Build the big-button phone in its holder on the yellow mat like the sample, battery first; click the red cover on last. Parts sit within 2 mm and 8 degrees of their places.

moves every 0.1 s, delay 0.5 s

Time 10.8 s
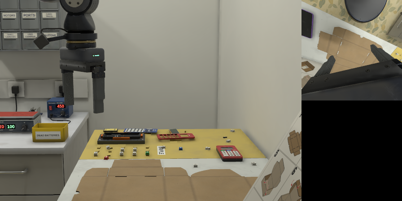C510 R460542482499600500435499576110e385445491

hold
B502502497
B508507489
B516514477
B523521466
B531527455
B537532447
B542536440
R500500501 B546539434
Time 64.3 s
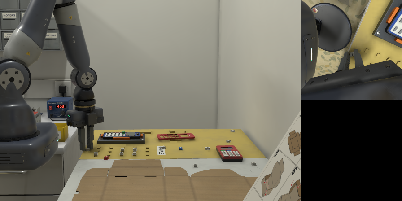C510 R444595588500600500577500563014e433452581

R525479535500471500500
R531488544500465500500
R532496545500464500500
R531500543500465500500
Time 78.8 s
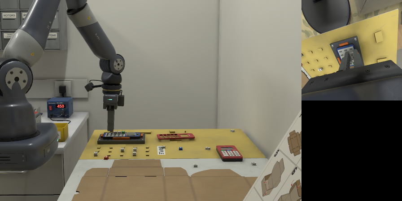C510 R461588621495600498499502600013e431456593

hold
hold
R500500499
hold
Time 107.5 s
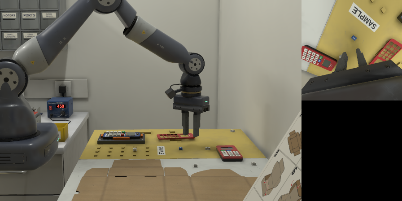C510 R532586591499600501420499560028e463475576

hold
hold
hold
hold
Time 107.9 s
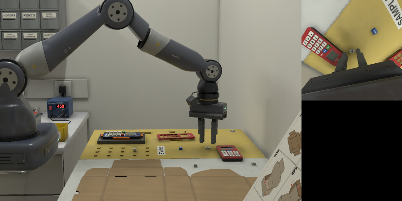C510 R542592588500600500411500546028e471486575

hold
hold
R499498500
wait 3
R499506500500501500493
R498512500500503500500
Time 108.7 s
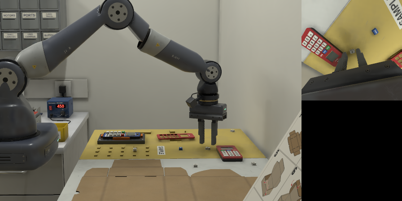C510 R542592588500600500411500546028e472487575

R499510500
R499505500500501500489
R499502500
R499501499
hold
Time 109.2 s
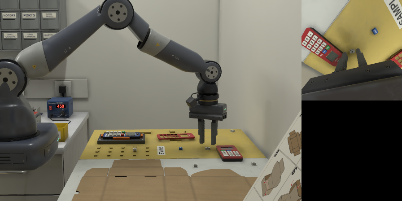C510 R542593588500600500412500547028e472487575

R499501499500500500496
hold
hold
R494486501500502500500
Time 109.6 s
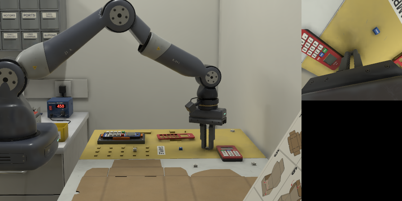C510 R542596588500600500413500549013e473489575

R486471503500505500500
R468469508500512500500
R450478513501519500500
R442489516501521500500
R438496518500522501500
R437500518500523501500
R438500517500522501500
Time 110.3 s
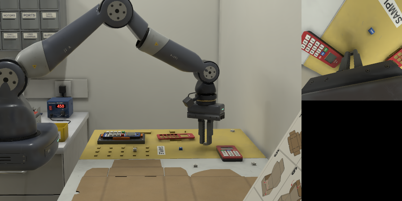C510 R540590589500600500415500552013e470484575

R438499517500522501500
R438499517500523500500
R439500517501522500500
R439500517501522501500
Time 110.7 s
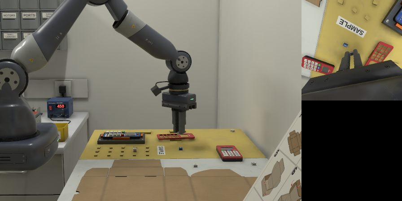C510 R516584595500600500434500575013e456468578

R443501516501522501500
R448502515500520501500
R462504510500513501500
R475507506500507501500
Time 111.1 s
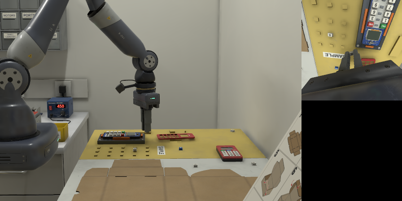C510 R489584603500600499463501593013e442458582

R489508503
R497507501501500500500
R500506500
R500505499
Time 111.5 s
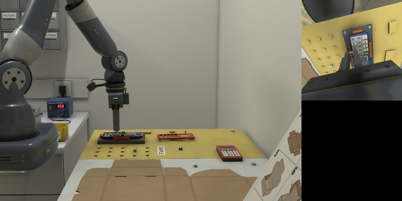C510 R464585610500600499494501600013e429452586

hold
hold
hold
R500500499
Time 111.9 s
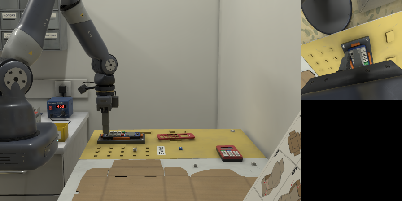C510 R458588612499600499500501600013e429453589

R500500499500500500510
R500500499500500500504
hold
hold
R499499499
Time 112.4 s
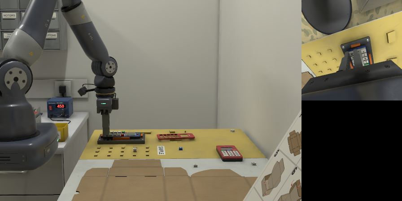C510 R458589612500600500500500600013e430453589

R499495499
R502492498500500500511
R515491494
R531491488500501500500
R547494481500502500500
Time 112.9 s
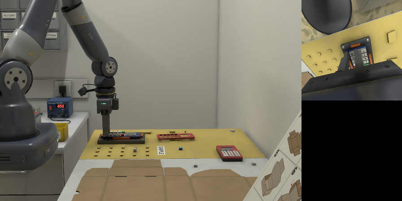C510 R458589612500600500500500600017e430454590

R557497477500502500500
R561499475500503499500
R563500475500503499500
R562500475500502499500
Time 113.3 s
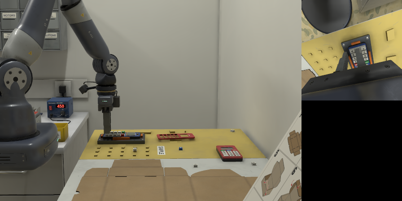C510 R461587611500600500500500600028e429453587

R561500476500502499500
R557503477500502499500
R552508479500502499500
R534513487
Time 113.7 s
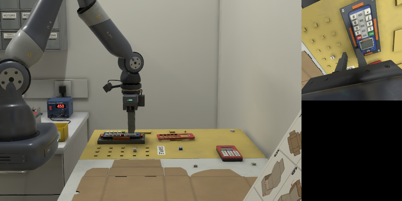C510 R484585602499600500504500600028e440456582

R517515493499501500500
R505510498
R500503499500500499500
R499499500
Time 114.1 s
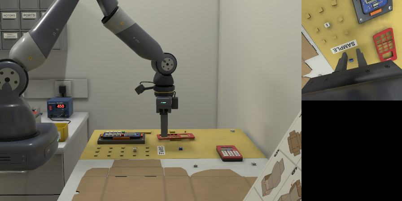C510 R510586592500600501507499600028e454465577

hold
R499500500500500500493
R499506499500499500500
R499511499500498500500
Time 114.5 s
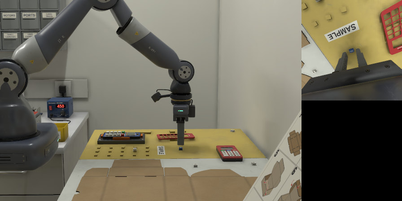C510 R521592588499600500509500600028e461473575

R499510499500498500500
R499505499500499500489
R499502499
hold
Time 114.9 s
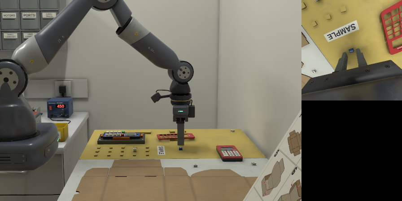C510 R521592588500600500508500600025e461473575

hold
R496486501500500500496
R489473505
R473471515500499500500
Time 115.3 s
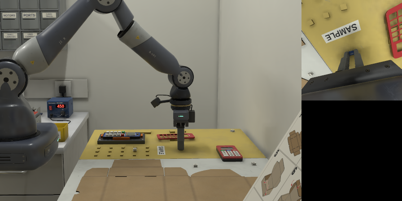C510 R520596588500600500506500600014e463475576

R457479524500498500500
R449488529500498500500
R448496529500498501500
R447500530
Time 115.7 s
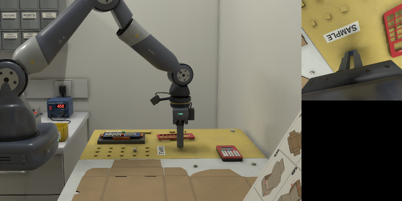C510 R520592589500600500506500600013e462474576

R447500530500499501500
R450501528500498501500
R455502525
R468505518501499501500
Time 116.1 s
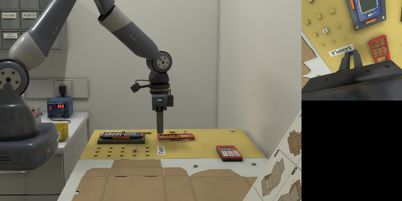C510 R501584599500600499503501600013e450463580

R480507511
R491507505
R497506501
R500505499
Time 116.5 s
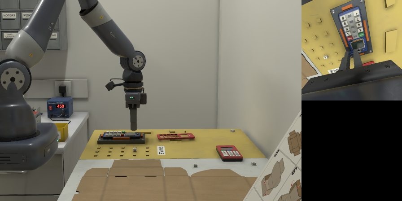C510 R479585612499600499501501600013e439457586

R500503499
hold
hold
R500500499500500500510
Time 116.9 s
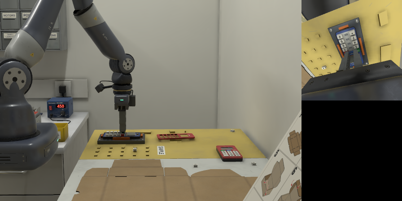C510 R472588617499600499500501600013e435457590

R500500499500500500504
hold
hold
R499499499
R499496499
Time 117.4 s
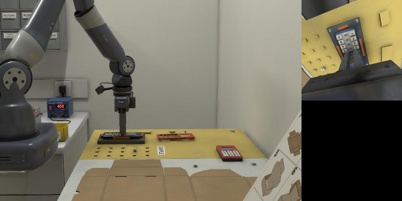C510 R472589617499600499501501600013e436457591

R501492497500499500507
R509491487500495500500
R519492475500490500500
R529495461500481499500
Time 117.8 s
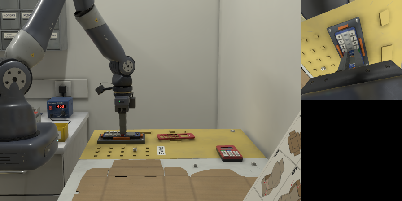C510 R472589617499600499501501600017e437458591

R536498452500473499500
R539499449500470500500
R539499449500469500500
R539500448500469499500
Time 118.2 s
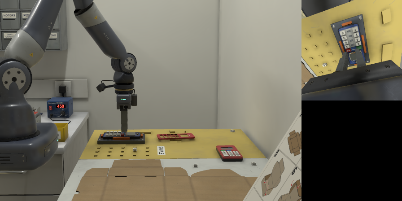C510 R475586613498600499495501600024e436456589

R539500448500469499500
R539499448499469499500
R538499450499469499500
R539499450499469499500
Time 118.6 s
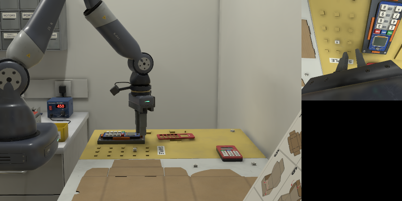C510 R490585593499600500457499590024e442457579

R539501449499469500500
R535504454499470500500
R530508459500473499500
R520513474500482499500
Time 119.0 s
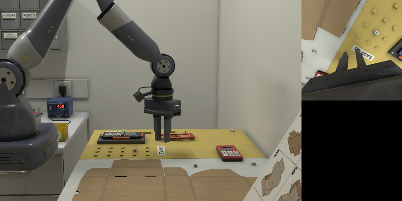C510 R507585571500600500421499562024e451461567

R509515488499492499500
R503509496
hold
hold
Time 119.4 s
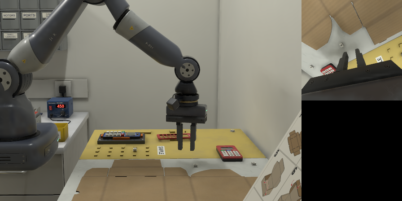C510 R524587550499600500402499520024e460470556

hold
hold
hold
R499506500500499500493
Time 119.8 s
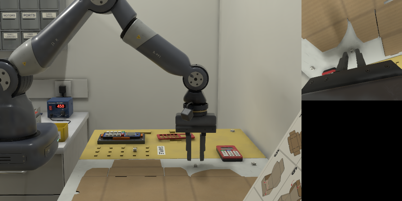C510 R528592545500600500400500509024e465476552

R500512501501498500500
R500511501
R499505500500499500491
R499502500
R499501500
hold
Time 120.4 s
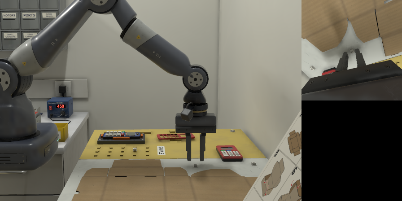C510 R528593545500600500400500508022e465476552

R499501500500500500497
hold
hold
R496486503500506500500
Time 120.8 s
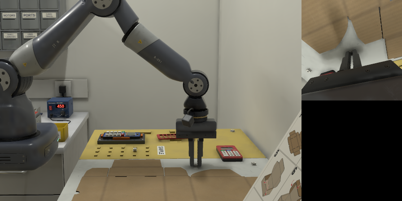C510 R528596545500600500400500507009e467478552

R491471509500514500500
R481469520500527500500
R472480530500540500500
R467489537501547500500
R466496538501548500500
R465499538501548501500
R466500538500547501500
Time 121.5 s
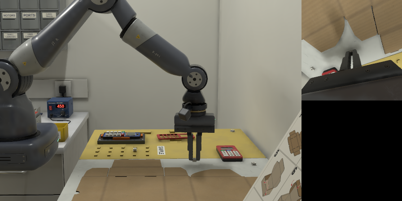C510 R527590547500600500401500517009e463474554

R465500539500549500500
R466500538501548500500
R466500537501547500500
R466499537501547501500
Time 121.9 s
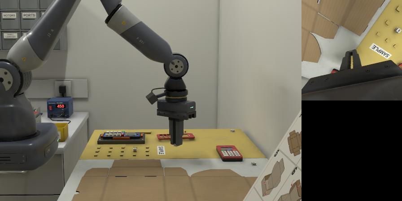C510 R513584562500600500432500573009e454464561

R466499537501547501500
R466500538500548500500
R466500538500548500500
R465500538501549500500
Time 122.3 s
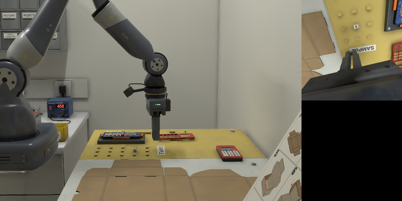C510 R498584579500600499498500600009e447459570

R467500536501549501500
R471501533501546501500
R476503527500534500500
R483505518500519500500
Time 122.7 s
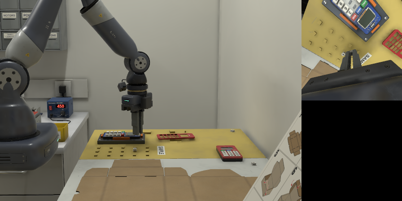C510 R484584595499600499563501578009e439455578

R491505509
R497503502501502500500
hold
R500500499
